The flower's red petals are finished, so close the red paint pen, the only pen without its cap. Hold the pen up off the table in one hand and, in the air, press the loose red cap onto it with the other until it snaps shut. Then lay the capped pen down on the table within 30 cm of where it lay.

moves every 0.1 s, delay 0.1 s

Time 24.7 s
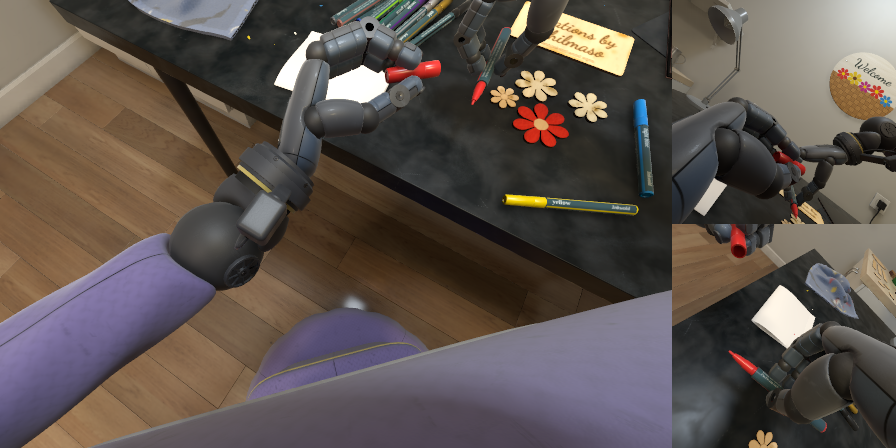C570 R542558317509599491415513550006t517530606i526552606m507552606e612516261 L513546298597500525523534409002t517468605i526451606m507451606e428536216

R503484488497527497500
R503484488497527496500
R503483488497527496500
R504484488497527496500
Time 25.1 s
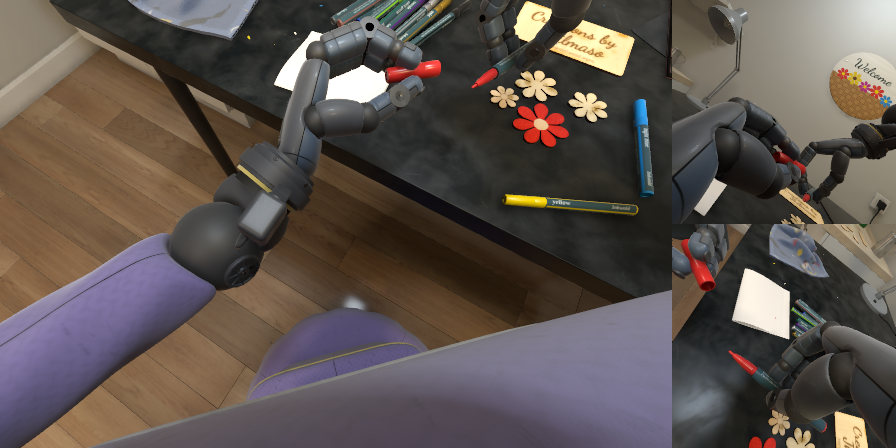C570 R544551312509598483442519579006t517530606i526552606m507552606e613517258 L513546298597500525523534409002t517468605i526451606m507451606e428536216

R503486489497523497500 L501499500
R502489491497518498500 L503499500500501500500
R501492495498511498500 L508500502500502500500
R500496497499505499500 L512502504500503500500
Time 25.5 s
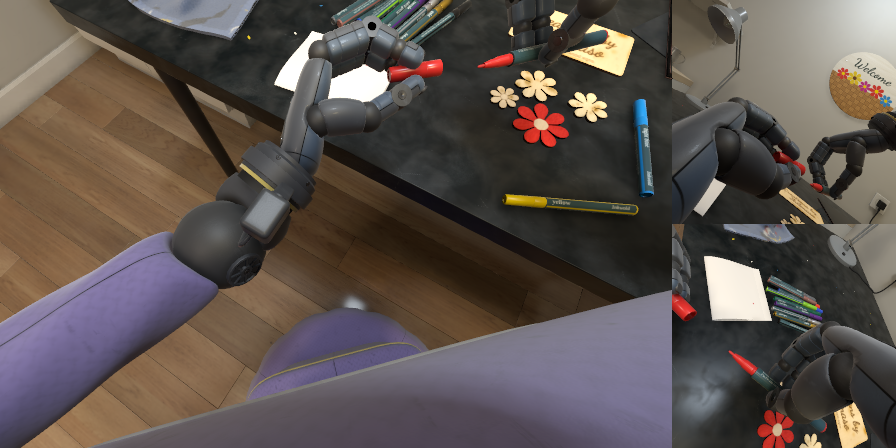C570 R545546308507597476472525593006t517530606i526552606m507552606e610520258 L513546298597500524523534409002t517468605i526451606m507451606e428536216

R500498498 L512502504500503500500
L510501503500503500500
L505500501
hold
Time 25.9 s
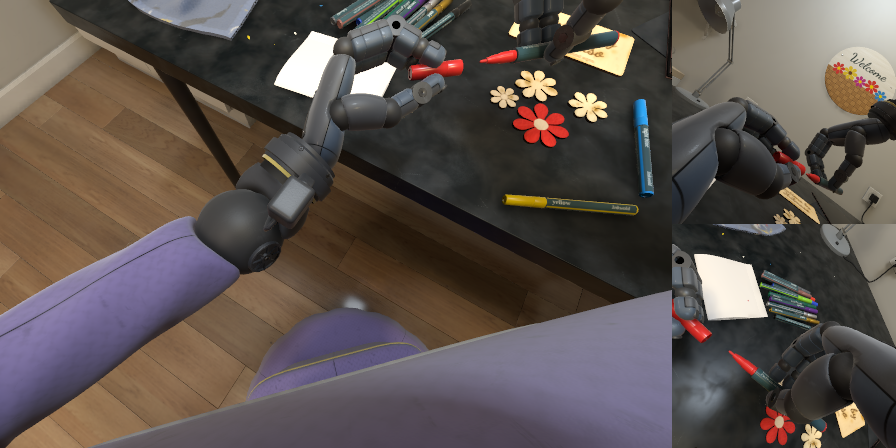C570 R545545307506597475477526594006t517530606i526552606m507552606e609520258 L518547300598499520519534408002t517468605i526451606m507451606e431535221

hold
L500498499
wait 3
R500499500
hold
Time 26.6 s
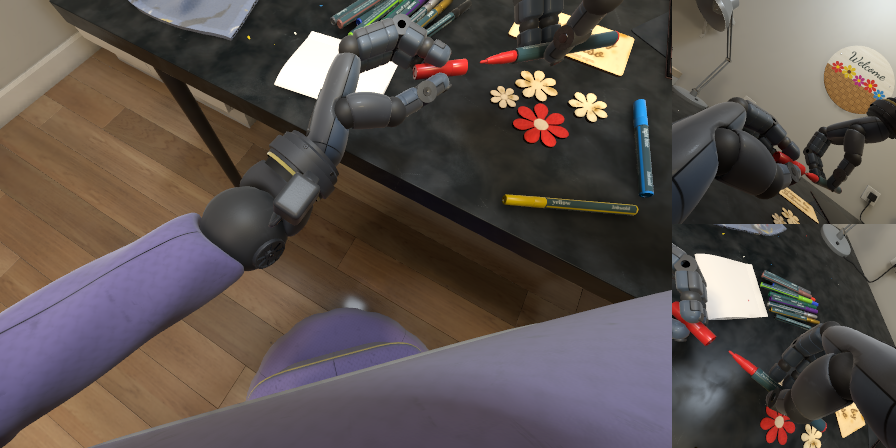C570 R546545307506596475476526594006t517530606i526552606m507552606e609520258 L519547300598500520519534408002t517468605i526451606m507451606e431535222

hold
hold
L500499499500499501500t503483493i500512494m500507497
L501499499500498501500t504477489i500516491m500509496
L502499500500496501500t504476489i500516491
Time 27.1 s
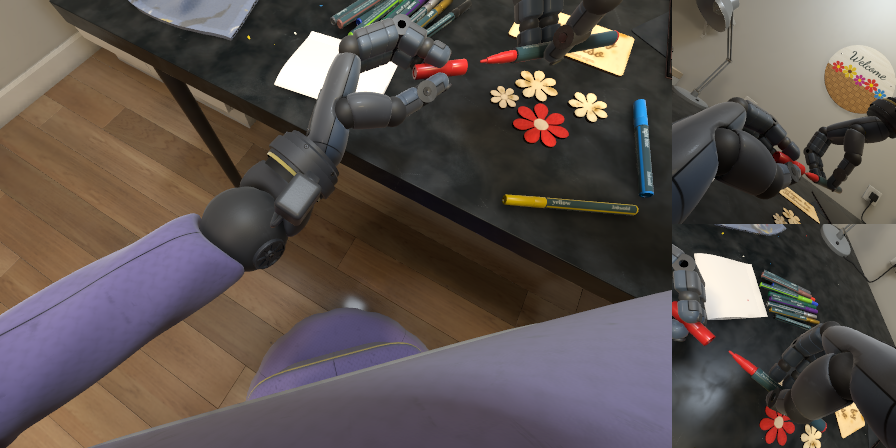C570 R546545307506596475477526594006t517530606i526552606m507552606e609520258 L519547300598500521519534408001t517468605i526451606m507451606e432535222

L502500500500495500500t503476489
L502500500500495500500i500515492
L501499500500497501500
hold
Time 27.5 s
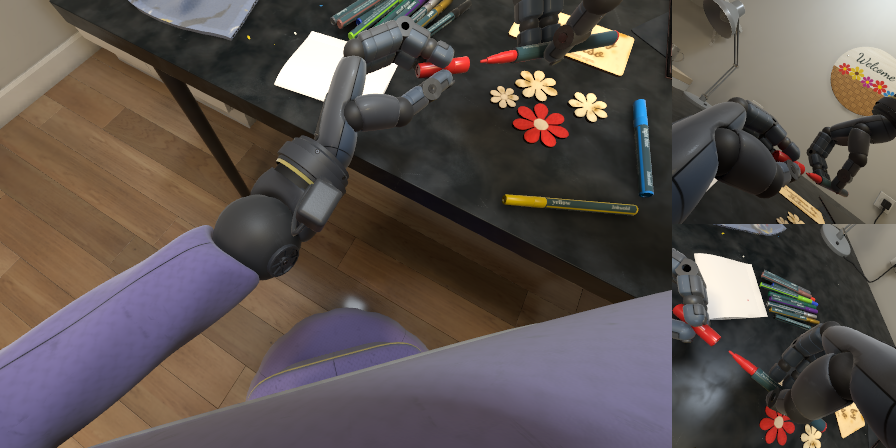C570 R546545307506597475476526594006t517530606i526552606m507552606e609520258 L520548300596501527525534409000t518466605i526452606m507452606e435537218

L499499499500499500500
hold
hold
L501499499
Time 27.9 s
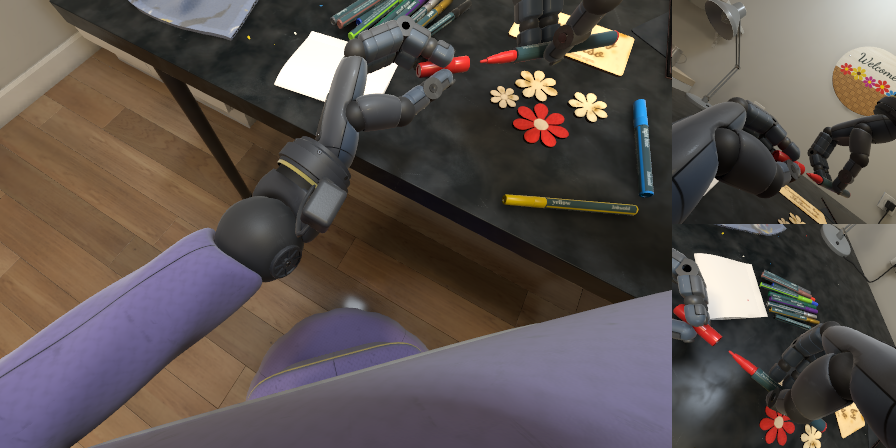C570 R546545308506596475476526594006t517530606i526552606m507552606e609520258 L520548301596501528526534410000t518466605i526452606m507452606e436537217

L502499499
L504499499501499499500
L505500500501499498500
L507500500500499498500
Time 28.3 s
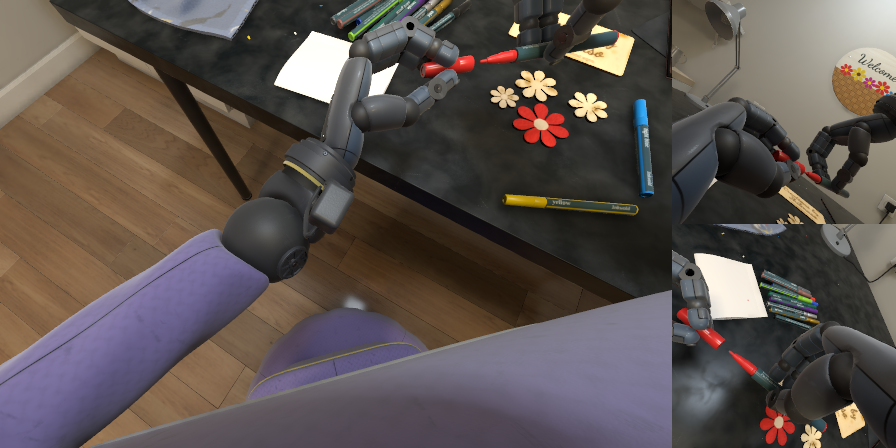C570 R546545307506596475476526594006t517530606i526552606m507552606e609520258 L521548301596500529527534410000t518466605i526452606m507452606e437537217

L508499500500499499500
L508499501
L509498501
L509499501
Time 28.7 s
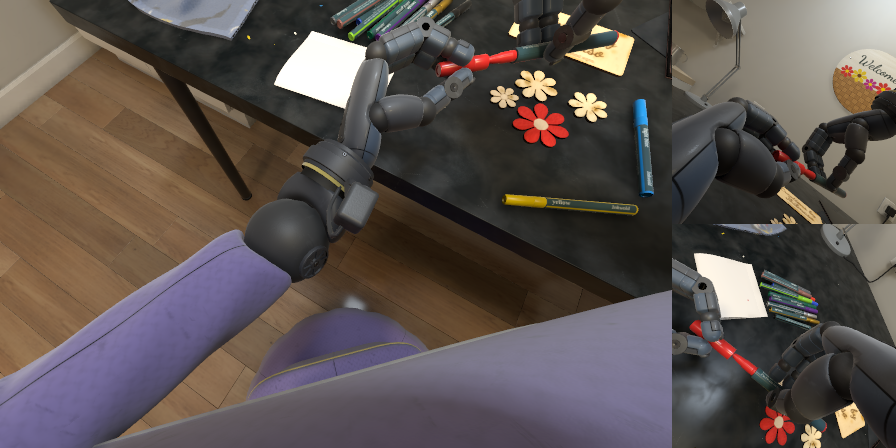C570 R546545307506597475476526594006t517530606i526552606m507552606e609520258 L525548301596499530528534410000t518466605i526452606m507452606e441537218

L510498501
L509499502
L508498501
L506499500
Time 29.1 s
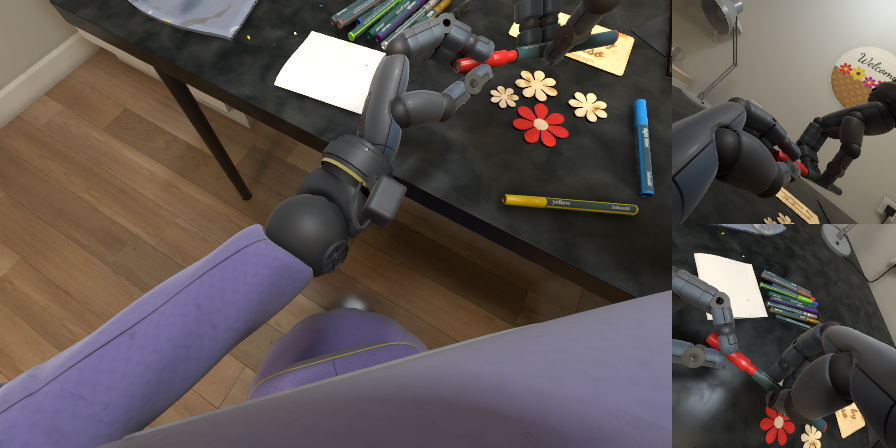C570 R546545307506596475476526594006t517530606i526552606m507552606e609520258 L529548302596499530528534410000t518466605i526452606m507452606e445537219

L503499500
hold
L500498499
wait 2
Rt500505498i500496498m500498499
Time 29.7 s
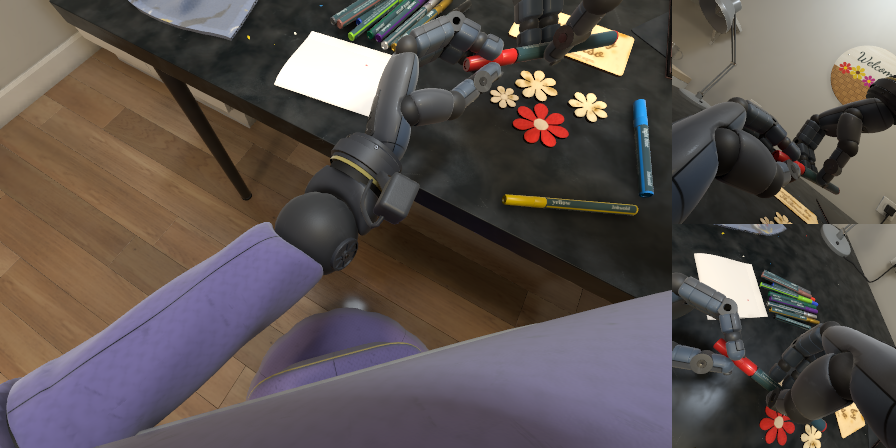C570 R546545307506596475476526594006t517530606i526552606m507552606e609520258 L530548303596499530528534410000t518466605i526452606m507452606e447536220

Rt501500500i500501500m500501500
Rt500498500i500502500m500502500
Rt500496500i500504500m500504500
Rt500493500i500506500m500506500
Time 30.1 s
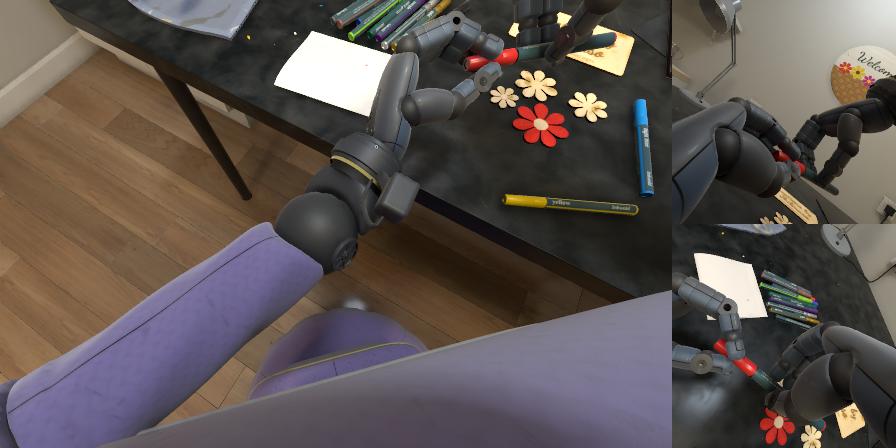C570 R546545307506596475476526594010t517528606i526554606m507554606e609520258 L530548303596499530528534410000t518466605i526452606m507452606e447536220

Ri500504500m500504500
Rt500496500
hold
hold
R500500499500500501500
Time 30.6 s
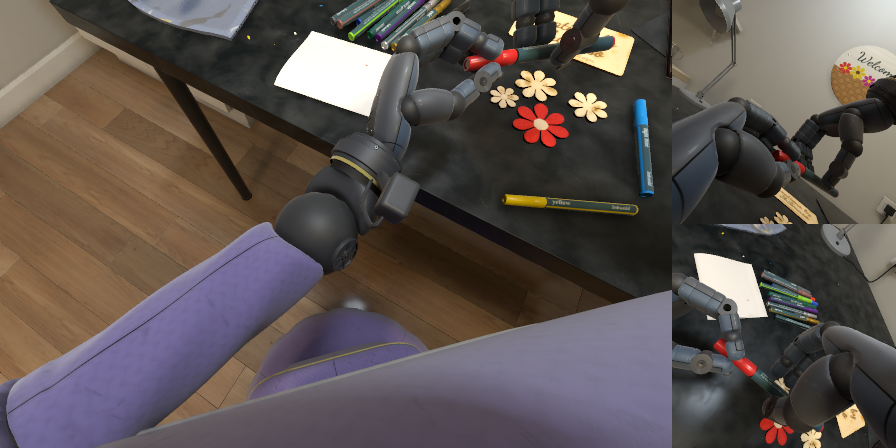C570 R546545307506597475476526594021t517522606i526558606m507558606e609520258 L530548303596499530528534410000t518466605i526452606m507452606e447537220

R500501499500501502500
R500502499499501503500
hold
R500500499500500501500
